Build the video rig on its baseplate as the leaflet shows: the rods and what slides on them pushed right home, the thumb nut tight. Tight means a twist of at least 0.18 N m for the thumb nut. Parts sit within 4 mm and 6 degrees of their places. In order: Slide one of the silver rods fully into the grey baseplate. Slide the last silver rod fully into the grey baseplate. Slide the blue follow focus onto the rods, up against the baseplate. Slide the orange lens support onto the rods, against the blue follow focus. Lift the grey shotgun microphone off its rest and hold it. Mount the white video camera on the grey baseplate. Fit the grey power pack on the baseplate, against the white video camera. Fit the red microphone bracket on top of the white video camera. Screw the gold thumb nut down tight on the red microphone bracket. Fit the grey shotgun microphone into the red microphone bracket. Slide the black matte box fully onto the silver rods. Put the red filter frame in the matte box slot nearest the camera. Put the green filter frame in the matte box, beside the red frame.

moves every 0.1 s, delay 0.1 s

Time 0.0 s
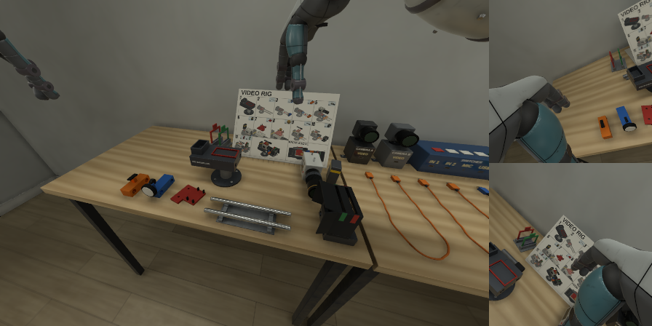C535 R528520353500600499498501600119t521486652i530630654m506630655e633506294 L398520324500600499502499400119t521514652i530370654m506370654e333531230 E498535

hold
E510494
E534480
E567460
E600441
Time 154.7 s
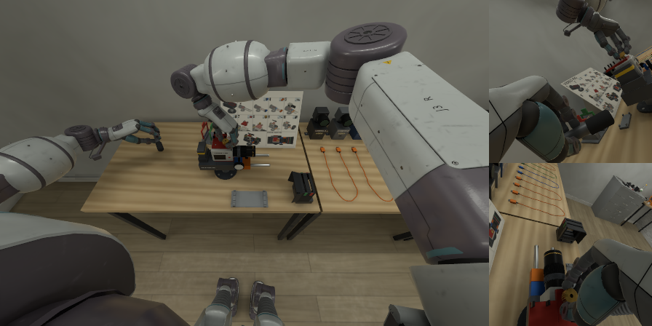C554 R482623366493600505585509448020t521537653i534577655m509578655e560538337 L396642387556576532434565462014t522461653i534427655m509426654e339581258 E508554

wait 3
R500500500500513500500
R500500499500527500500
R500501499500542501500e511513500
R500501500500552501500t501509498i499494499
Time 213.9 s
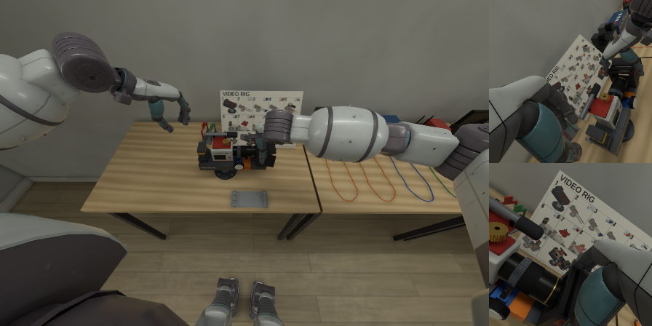C554 R520636366499600499500501600111t521493653i534625655m508625655e631570303 L445593357500600500438501421032t521468653i534416655m509416654e337558270 E508554

R500495499m500498500 L500502504500502500500t501503500i499496500m500497500
R500487499i500502499m500498500 L500507511500505500500t501504500m500496500
R500474500e502484503 L500514521500510500500i500497500
R501462500e502477504 L500520532500515500500
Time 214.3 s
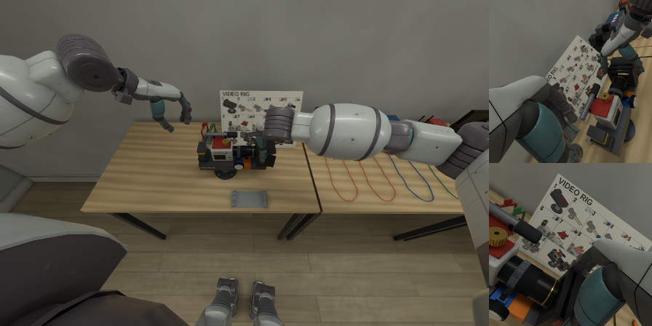C554 R520632366499600499501501600111t521492653i533625655m509624655e631569304 L445595360500600500434501425039t522471653i533412655m509412654e337560271 E508554

R503457499499499500500i500503499e506475501 L500526542500520500500
R508462497499497500500e510478496 L501532549500523500500
R519470493500493500500i500501499 L501534552500524501500
R532477488500489500500i501503499 L502533552501524501500
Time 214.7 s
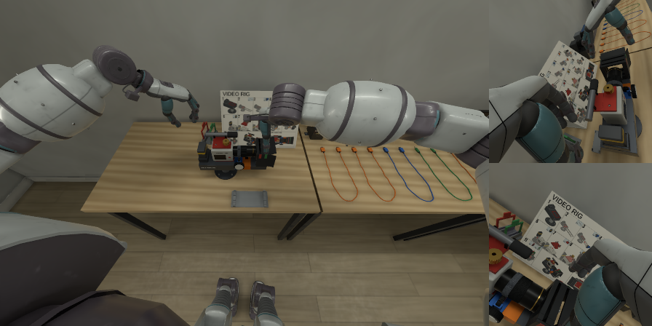C554 R523616365499600499497501600111t521492653i533624656m509623655e635559304 L445607379501600500414501448040t522472653i534412655m509412655e346575283 E508554

R544481482500485500500i501505498 L502531551501524501500
R553484478500482500500e549481441 L502531551501524501500
R557484476500480500500e549480432 L501532551501524501500
R557485476500480500500e543482428 L501533552500524502500
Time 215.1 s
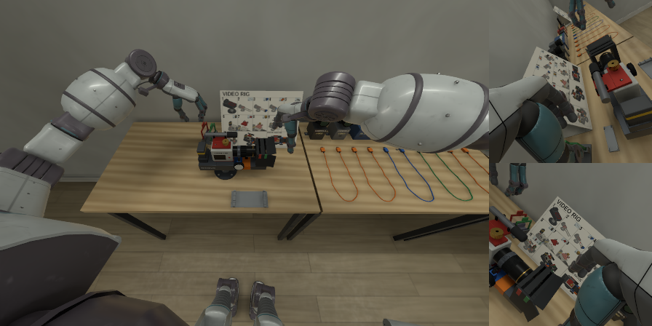C554 R542608357501600500474500597110t521492653i534623656m509623655e651552285 L446621401502600500402502482040t522472653i534412655m509412655e363588301 E508554

R557485477500480500500 L500531550500523502500
R558485478500480500500 L500527545501521502500
R558486477499480501500 L500522534501516502500
R558485476499480501500 L500514524501511502500
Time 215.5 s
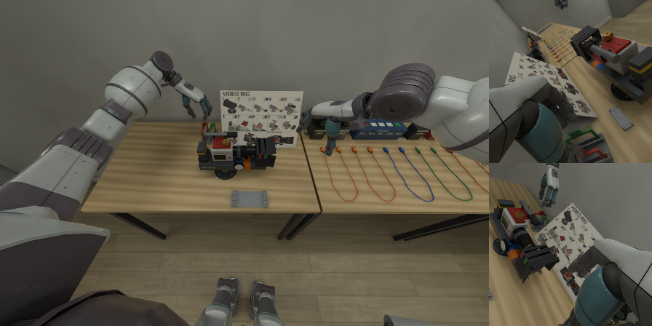C554 R566601347501600501446500584110t521492653i534622656m509623655e667546255 L447635420502600499401502515040t522472653i534412655m509412655e386589321 E508554

R555485477500481500500 L498507513501506502500
R549487480500483500500
R538490484499487500500
R527493490499491500500
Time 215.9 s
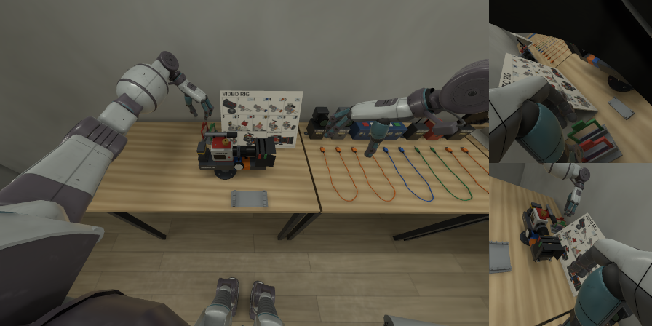C554 R587595338500600502426499567110t521492653i534622656m509623655e673543231 L446637425501600499403501523040t522472653i534412655m509412655e396587329 E508554

R516497495499494500500
hold
L500500501
hold
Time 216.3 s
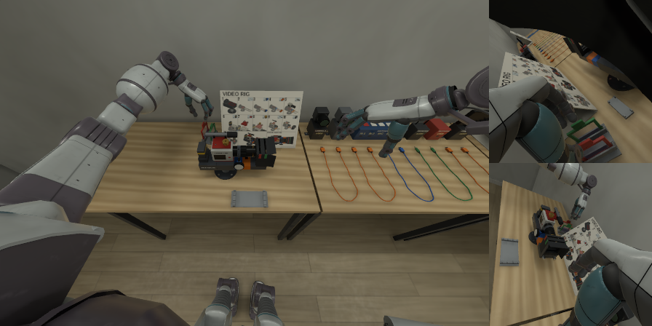C554 R593594336499600501421499562110t521492653i534622656m509623655e673542224 L446637425501600499403501522040t522472653i534412655m509412655e396587329 E508554

Lt500499500i500501500
R500500499 L500505500t500496500i500505500m500504500
L501514501t500495500i500506500m500505500
L501524501500501501500t500496500i500506500m500505500
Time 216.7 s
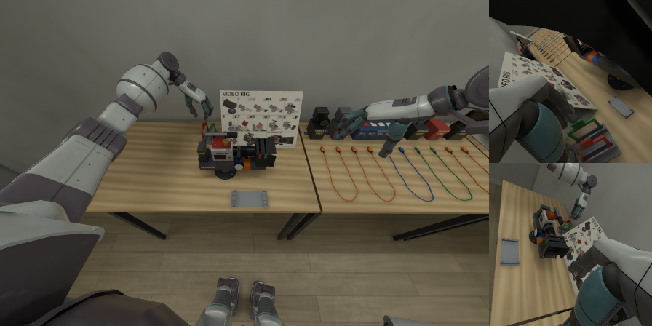C554 R593594336500600501421499562110t521492653i534622656m509623655e673542225 L446639426501600500403501522035t522470653i534415655m509414655e396587329 E508554

L500529501t500496500i500506500m500505500
L500526501i500506500m500505500
L499519500t499496500i500506500m500505500
L500509500t499496500i500506500m500505500
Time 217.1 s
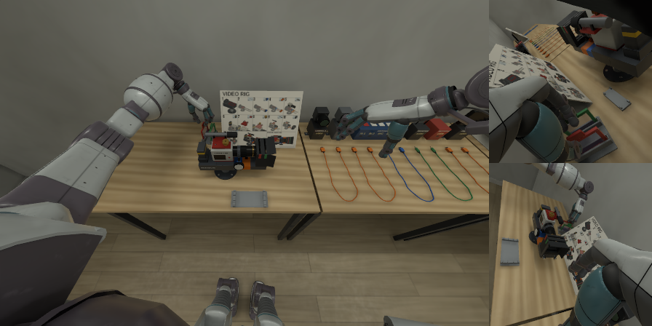C554 R593594335500600501421499562110t521492653i534622656m509623655e673542224 L447650425500600499403500523024t522465653i534423655m509420655e399590329 E508554

L500504499t500496500i500506500m500505500
Lt500496500i500506500m500505500
Lt500496500i500506500m500505500
Lt500496500i500507500m500505500
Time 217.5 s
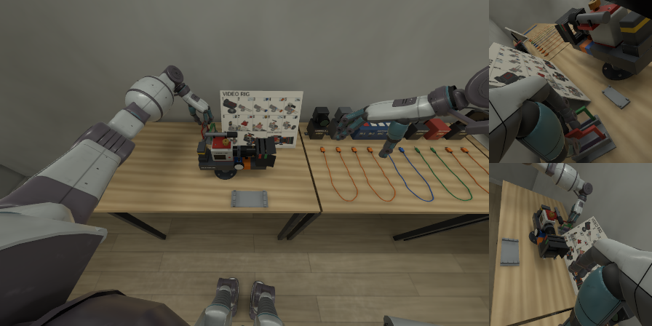C554 R593594336500600501421499562110t521492653i534622656m509623655e673542224 L446652426500600500403500523012t521460653i534430655m509427655e400591329 E508554

Lt500496500m500505500
Lt500495500m500505500
Lt500499500i499504499m500501500
Lt500495498i498506498m500501499
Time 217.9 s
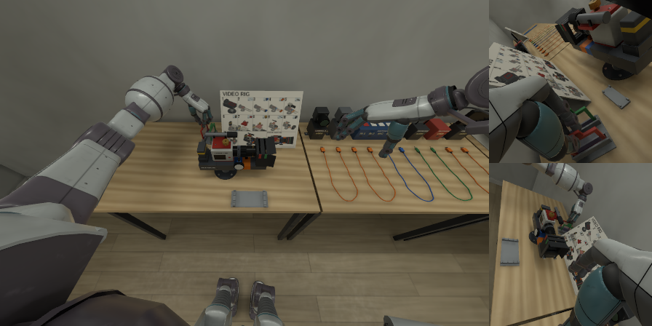C554 R593594336500600501421499562110t521492653i534622656m509623655e673542224 L447651426500600500403500523004t521457654i535434656m509433655e400591329 E508554

Lt501490497i498508497m500503498
Lt502486495i498508496m500504497
Lt502487496i498508497
Lt502487496i498509497m500505498
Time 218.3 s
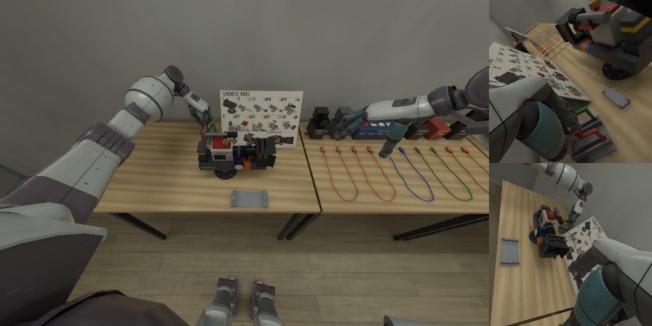C554 R593594335500600501421499562110t521492653i534622656m509623655e673542224 L447652425500600500403500523001t521456653i534436655m509433653e400591329 E508554

hold
L500497500
L500491500
L500484500e494492501
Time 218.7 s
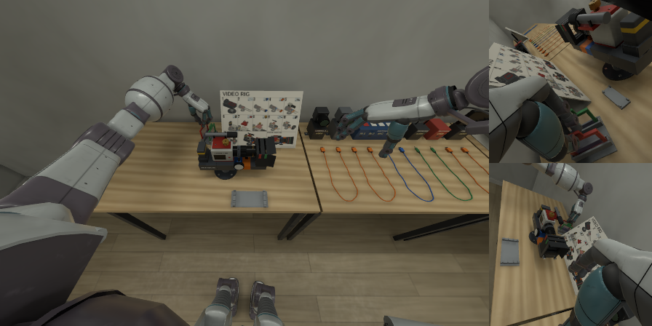C554 R593594335500600501421499562110t521492653i534622656m509623655e673542224 L447651425500600500403500523001t521456653i535436655m509433654e399591329 E508554

L500477500
L501470499
L503461497
L507453495500499500500
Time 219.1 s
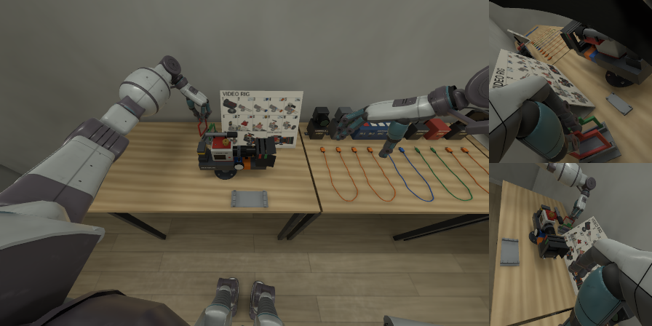C554 R593594336500600501421499562110t521492653i534622656m509623655e673542224 L447640425500600500403500523001t521456653i535437655m509433654e397588329 E508554

L511448492500499501500
L516449488500499501500e488486500
R500500500 L524456483501498502500e488490498
L531463477501497503500e491496496
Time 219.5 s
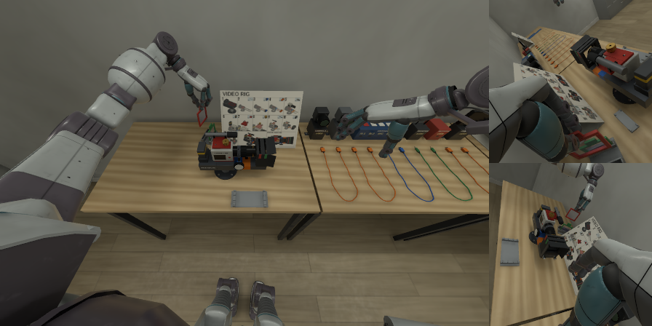C554 R593594335500600501421499562110t521492653i534622656m509623655e673542224 L452618421498600501402498521001t521456653i535437655m509433654e392582329 E508554

L538466472501496503500e494498496
L542467470501496503500
L543469468501496503500
L543469468502496503500
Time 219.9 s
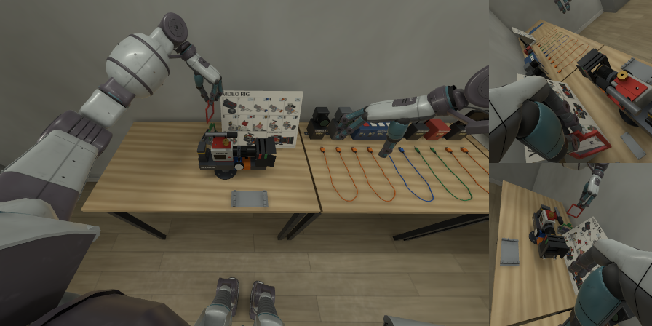C554 R593594336500600501421499562110t521492653i534622656m509623655e673542225 L468604410492600503402491516001t521456653i535437655m509433654e389581328 E508554

L544469469502496503500
L545473468501497503500
L547481466501496504500t503487496m499506497
L549489465501496504500
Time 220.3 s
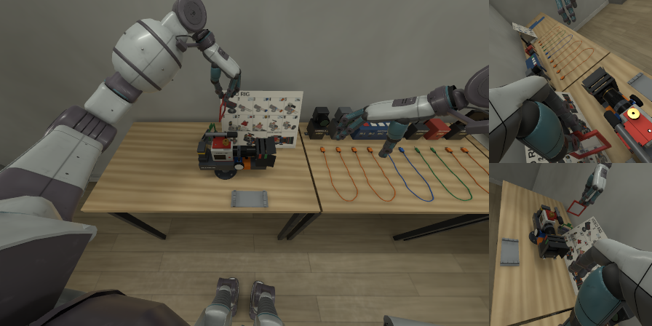C554 R593594336500600501421499562110t521492653i534622656m509623655e673542225 L487592396486599506402485510001t521456653i535437655m509433654e393579331 E508554

L550497464501496504500e521499511
L550503464501496505500
L550506464501495505500
L549507465501495504500
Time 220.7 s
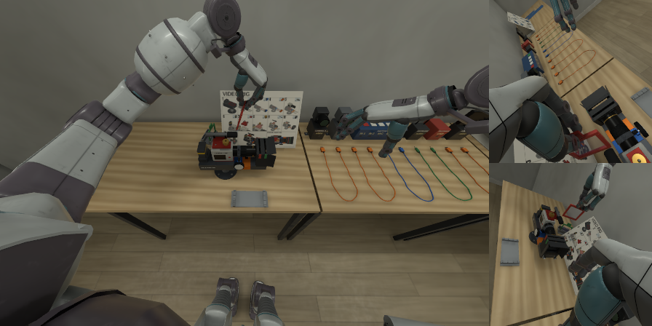C554 R593594336500600501421499562110t521492653i534622656m509623655e673542225 L507591380477597507403477503001t521456653i535437655m509433654e402579335 E508554

L545509468501496503500
L538511473501497503500
L527516480501498502500
L516519488500499501500
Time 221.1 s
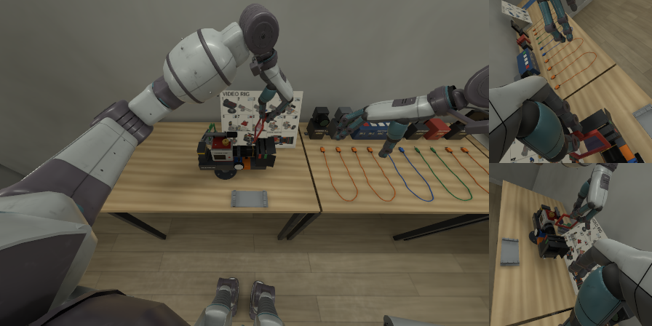C554 R593594336500600501421499562110t521492653i534622656m509623655e673542225 L525595367471595507404471497001t521456653i535437655m509433654e415581340 E508554

L507520494
L502516498500500500500
L500509500
hold
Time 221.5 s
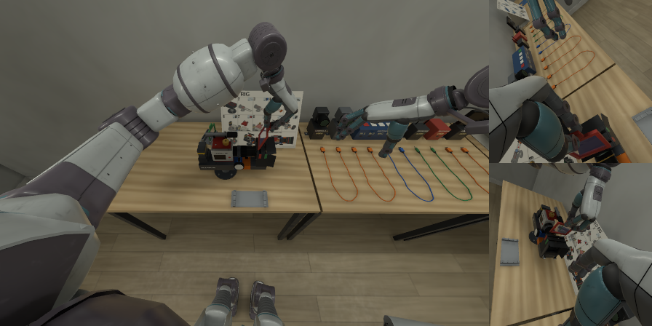C554 R593594336500600501421499562110t521492653i534622656m509623655e673542224 L528602365470595507405470496001t521456653i535437655m509433654e418585339 E508554

hold
L500503500501498497500t504487496i497508497
L500506501502495495500
L500508501502496496500
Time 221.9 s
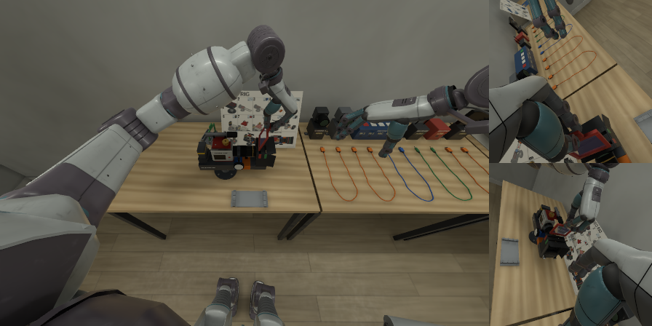C554 R593594336500600501421499562110t521492653i534622656m509623655e673542225 L528604365473596507404473494001t521456653i535436655m509433654e417586338 E508554

L500507501501498498500
L501505500500499498500
L500502500500500498500
L499500499500500497500
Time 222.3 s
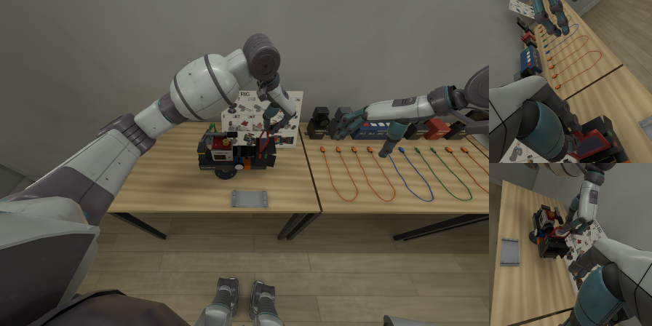C554 R593594336500600501421499562110t521492653i534622656m509623655e673542224 L529606365476597507403477490001t522456653i534436655m509433654e415589336 E508554

L497499499500500496500
L494500499500500494500
L492499499500500493500
L491500498499500492500
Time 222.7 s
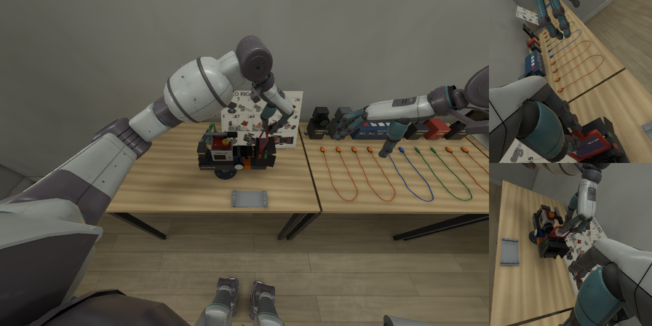C554 R593594336500600501421499562110t521492653i534622656m509623655e673542224 L527606365483598507402484490001t522456653i534436655m509433654e411591334 E508554

L491499498499500492500
L491501500499500493500
L491501502498500493500
L491502502498500492500
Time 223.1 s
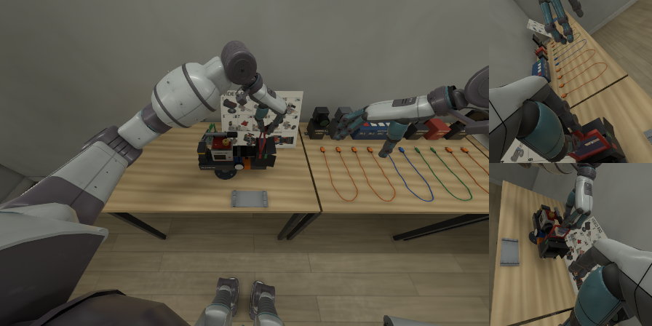C554 R593594336500600501421499562110t521492653i534622656m509623655e673542225 L524606365494600506401494490001t522456653i534436655m509433654e404594329 E508554

L491502503498500493500
L494503504497500496500
L497503505496500498500
L499503504
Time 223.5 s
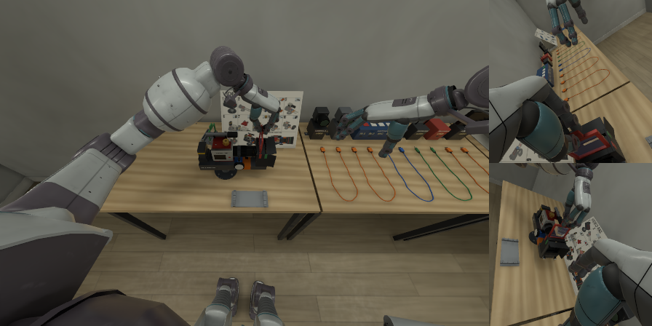C554 R593594336500600501421499562110t521492653i534622656m509623655e674542225 L521607366502600502401503490001t522456653i534436655m509433654e399598325 E508554

hold
hold
hold
L500506500
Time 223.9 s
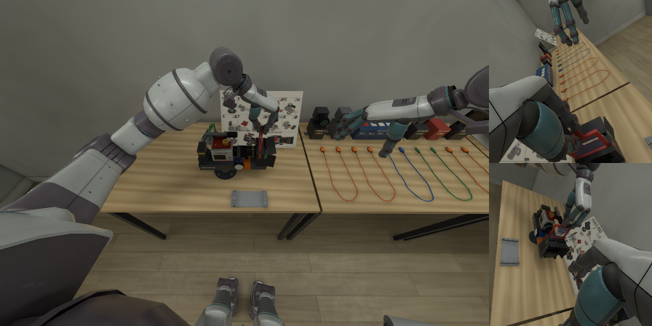C554 R593594336500600501421499562110t521492653i534622656m509623655e673542224 L521608367503600501401503490001t522456653i534436655m509433654e398598324 E508554

L499513500
L499519500i498508497m499507496
L499520500
L499521500500500499500
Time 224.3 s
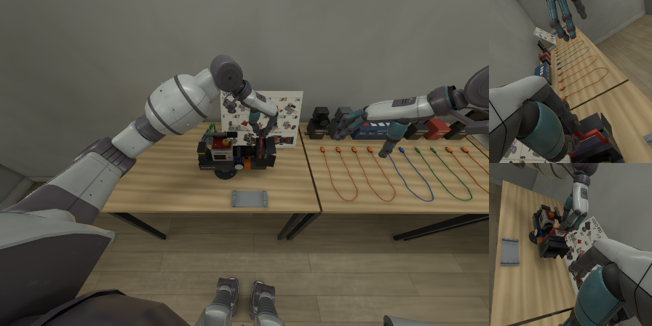C554 R593594336500600501421499562110t521492653i534622656m509623655e673542225 L521613367503600500401503490001t522456653i535436655m509434654e398600323 E508554

L498520500
L498520500
L499518501
L499515501
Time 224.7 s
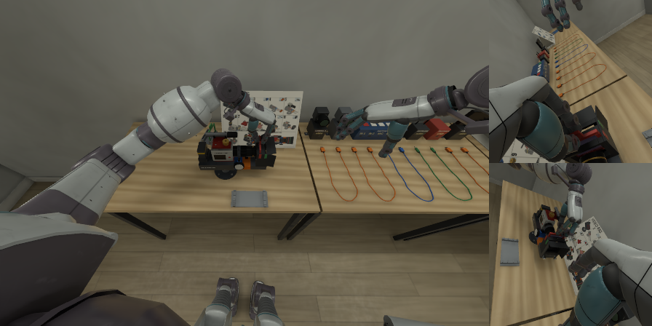C554 R593594336500600501421499562110t521492653i534622656m509623655e673542225 L520622367504600500401504490001t522456653i535436655m509433654e397604319 E508554

L500511500
L500506500
hold
hold
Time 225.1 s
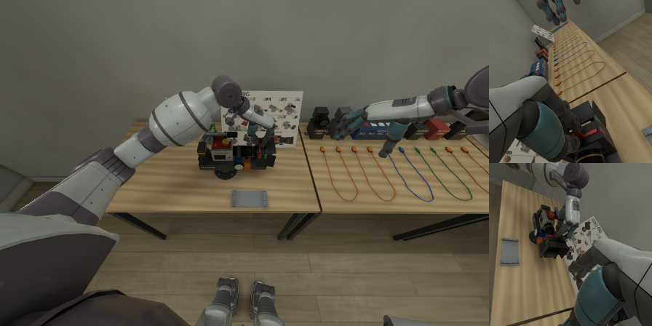C554 R593594336500600501421499562110t521492653i534622656m509623655e673542225 L520626367504600500401504490001t522456653i535436655m509433654e396606318 E508554

hold
Lt502494499i499504499m499503499
L499499500t501500500i500501500m500501500
Lt500501500i500499500m500499500
Li500496501
Lt500500499i500498500m500499500
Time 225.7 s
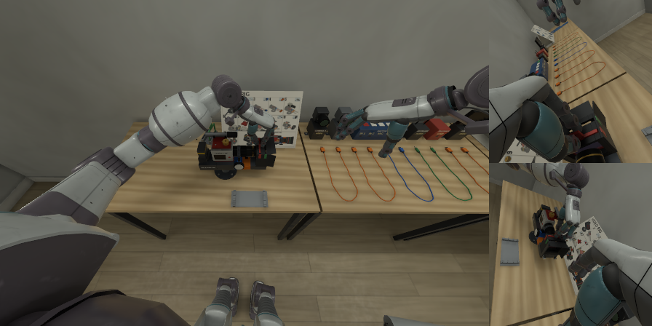C554 R593594336500600501421499562110t521492653i534622656m509623655e673542225 L520626367504600500401504490004t521458653i535436656m509432654e396605318 E508554

Lt500501499i500497500
Lt500505500i500495500m500495500
Lt500506500i500493497m500493500
Lt500501501i501485499m500497500
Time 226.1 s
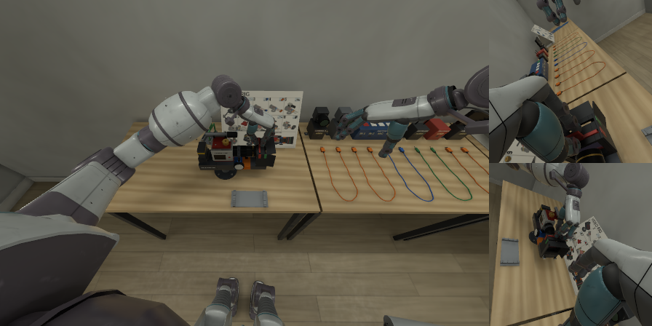C554 R593594336500600501421499562110t521492653i534622656m509623655e673542225 L520626367504600500401504490009t521461653i534435656m509429654e396605318 E508554

L500500500t500495501i500504499m500504501
Li500498500m500504500
Lt500493500i499499499m500505500
Lt500493500m500506500
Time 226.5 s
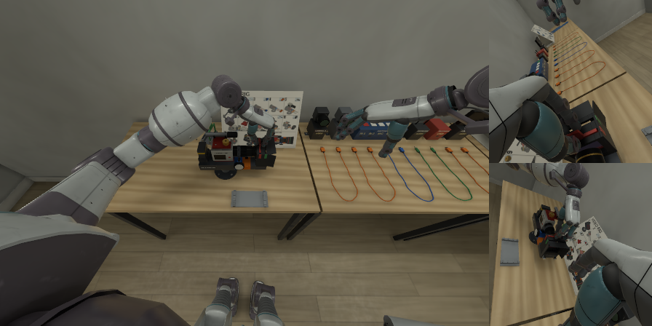C554 R593594336500600501421499562110t521492653i534622656m509623655e673542225 L520626367504600500401504490007t521458654i534431655m509430655e396605318 E508554

Lt500493500
Lt500496498i500503499m500501498
Lt501491496i499507498m499503496
Lt501487495i499508498m499506496
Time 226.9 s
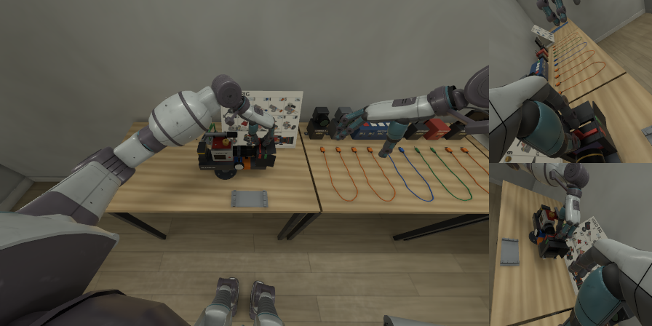C554 R593594336500600501421499562110t521492653i534622656m509623655e673542225 L520626367504600501401504490005t521455654i534428654m509431655e396605318 E508554

hold
Lt501491497i499502499m500506497
L500499500t500497499i500501500m500502499
L500499500t500501500i500499500m500499500
L500499500i500499500
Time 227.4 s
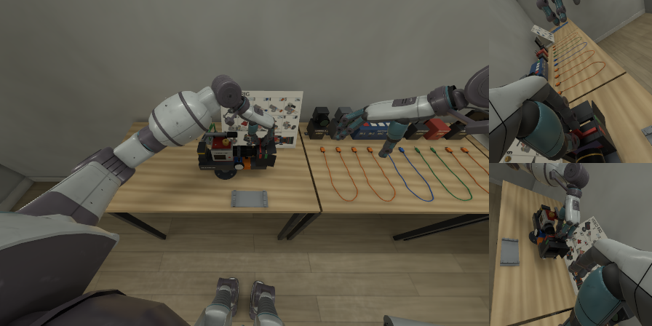C554 R593594336500600501421499562110t521492653i534622656m509623655e673542225 L520626367504600501401504490003t521455653i533432653m509431654e396605318 E508554

Lt500501500i500498500m500499500
Li500498500m500499500
Lt500502500i500497500m500497500
Lt500503500
Lm500496500
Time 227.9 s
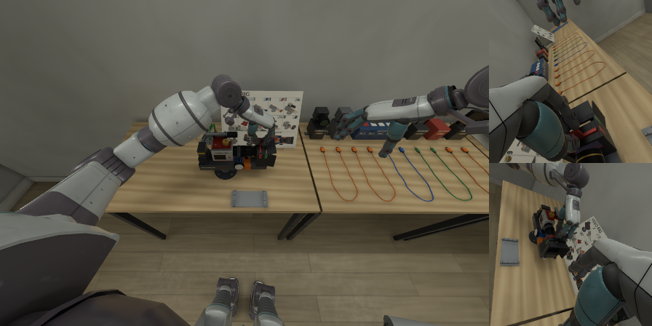C554 R593594336500600501421499562110t521492653i534622656m509623655e673542225 L520625367504600501401504490007t521456653i533429653m509428655e396605318 E508554

Li500498501
Li500497501
Lt500501500
hold
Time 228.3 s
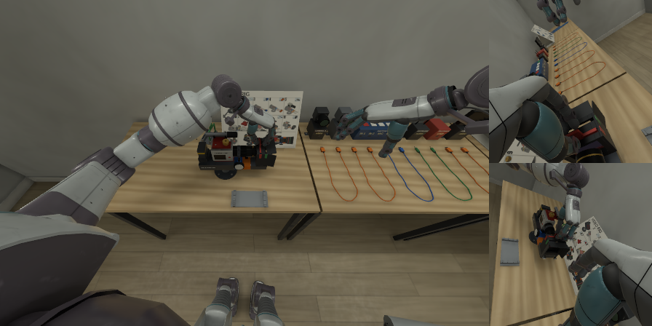C554 R593594336500600501421499562110t521492653i534622656m509623655e673542225 L520625367504600500401504490013t521459653i533426654m509424655e396605318 E508554

R499500500t500501500i500504499m500499500 L500499500
R494501504t500505500i500501499m500495500 L500492500
R486503509500499500500t500508500i500497499m500492500 L500483500
R474506517499497499500t500510500i500492499m500490500e497501533 L498473500500499500500
R463509524499496500500t500510500i500491499m500490500e493502547 L493468500499498500500
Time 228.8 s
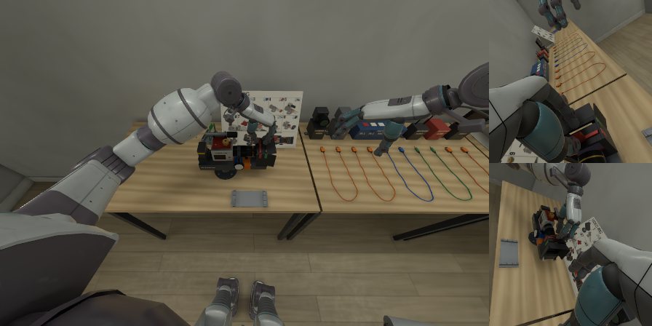C554 R590594338500600501421499562102t521498653i533622655m509619655e673542228 L520622367504600501401504490014t521460653i533425654m509424655e396604319 E508554

R454511530500496500500t500510500i500491500m500490500e489504556 L483470499499495500500
R449512533501495500500t500511500i500490500m500490500e485506560 L472476497500492500500
R446512533501495500500t500510500i500490500m500489500e481507562 L457483494500488500500
R445511533501495500500t500509500i500489500m500489500e477507562 L446484492500484500500
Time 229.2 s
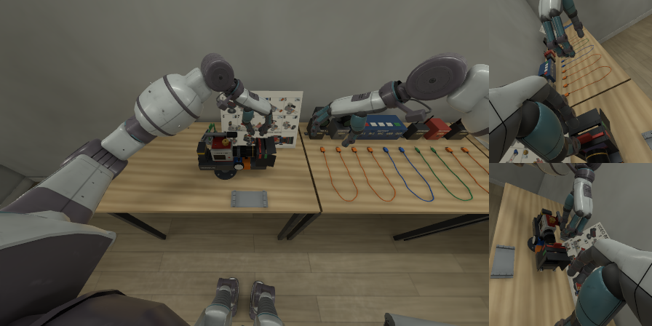C554 R572599349500600500417500556076t521510653i533609655m509605655e668544250 L513610366503600501402503483015t521460653i533425654m509424655e391599319 E508554

R446511532501495500500t500509500i500490500m500489500e473508560 L440486491499482500500
R446512533500495500500t500509500i500489500m500495500e470508558 L439487492499481501500
R447512534501495500500t500508500i500489500m500495500e466508555 L439486493500481501500
R448512534501495500500t500502500i500495500m500496500e464508552 L439487492500482501500
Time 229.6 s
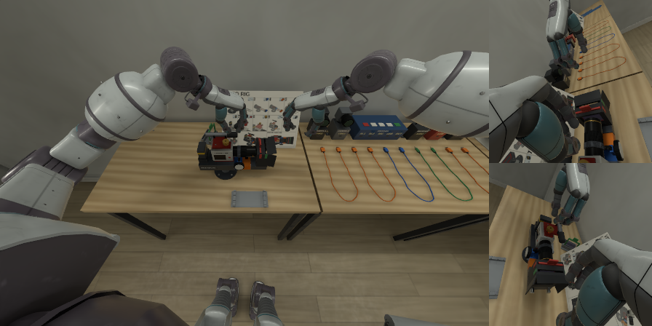C554 R549604363500600500413500550051t521522653i533595655m509592655e657547277 L489603363503600501409503458015t521460653i533425654m509424655e370592306 E508554

R448512533501495501500t500503500i500497500e461509550 L439487492499482501500
R447512533501495501500t500504499i500497499m500497499e459509547 L440487492499481501500
R447512533501495500500t500501500i500499500m500499500e456509545 L444487493499482501500
R447512534501495500500t500501500e453509542 L450488493499485501500
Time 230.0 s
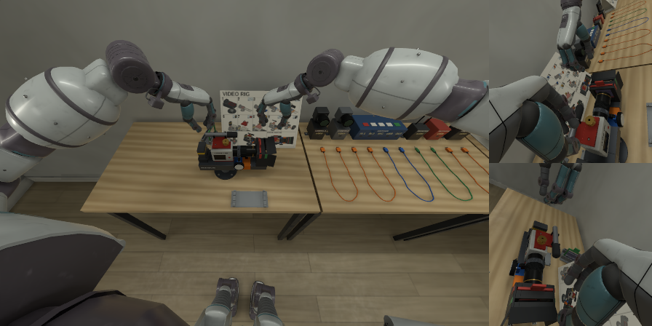C554 R527609378500600499410500543041t521527653i533588654m509588654e640551299 L463598360501600501424501435015t521460653i533425654m509424655e349578286 E508554

R448513534501495500500e451510539 L462492495499489500500
R448512534501496500500e449509536 L475494497500493500500
R448513534501496500500e446510533 L487498499500496500500
R448513534501495500500e443510530
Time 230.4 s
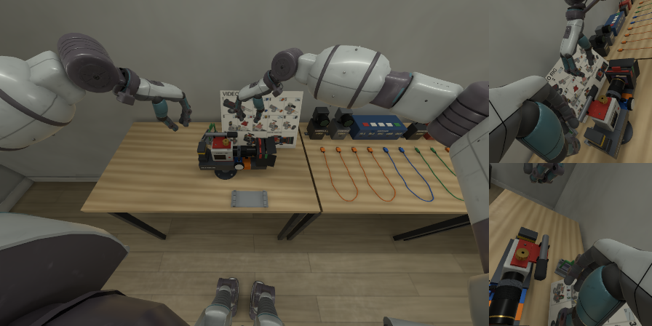C554 R504614392500600499407500537040t521528653i533589655m509588655e619554317 L446594357500600500437501422015t521460653i533425654m509424655e338561271 E508554

R448512535501495501500e441510527
R448512535501495501500e438510524
R448513534501495500500e434510521
R448511533501495500500e430509517 L500499500
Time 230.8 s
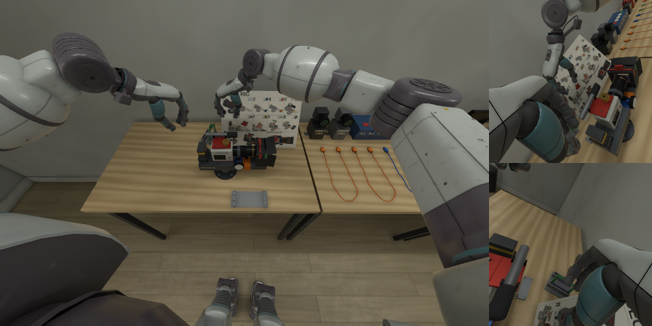C554 R481620406499600499404500529040t521528653i533589655m509588655e593559329 L445594357500600500438500422015t521460653i533425654m509424655e337560270 E508554

R453512531502496500500e431508511
R459514527502497500500e435508506
R471519520502498500500e448509502
R483527512501498500500e464513499
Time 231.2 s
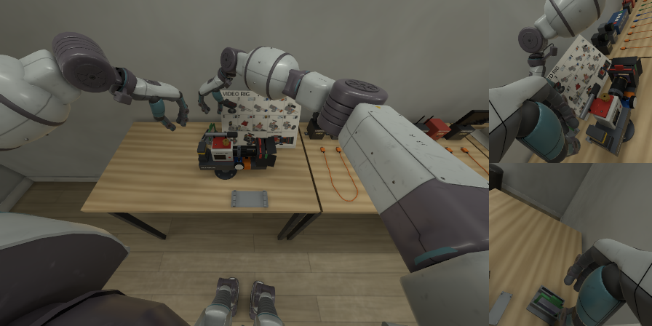C554 R461625419499600499403500523040t521528653i533589655m509588655e563562334 L445593358500600501438501422015t521460653i533425654m509424655e337560270 E508554

R494527507
R499522504
R501511502
hold
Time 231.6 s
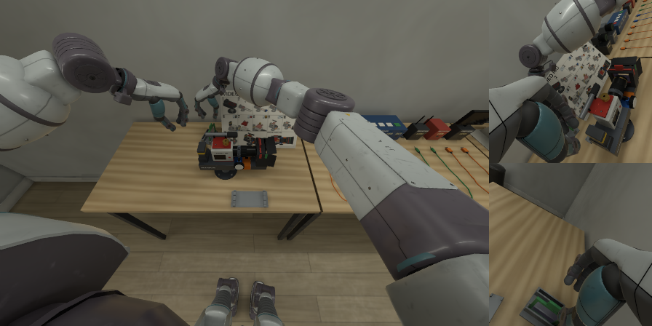C554 R456635422499600499402499521040t521528653i533589655m509588655e551568333 L445594357500600500438501422015t521460653i533425654m509424655e337560270 E508554

R500501499
R500501500
Rt500501500i500498500m500498500
R498505500500503499500t500505500i500495500m500495500
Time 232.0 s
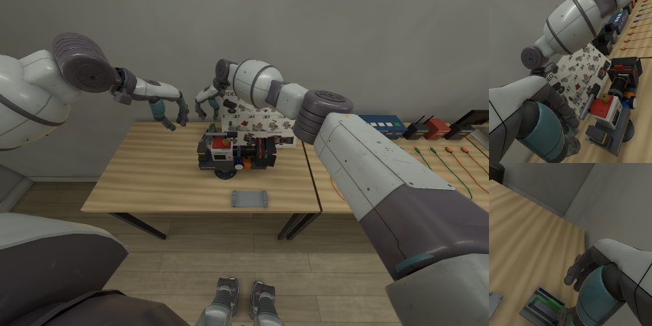C554 R456636423499600500402499521040t521528653i533589655m509588655e551568334 L445594357500600501438501422015t521460653i533425654m509424655e337560270 E508554

R497509499500507499500i500495500m500495500
R497516498499507499500t500505500i500494500m500495500
R498520499500505499500t500504500i500494500m500495500
R498523500500503500500t500504500i500494500m500495500
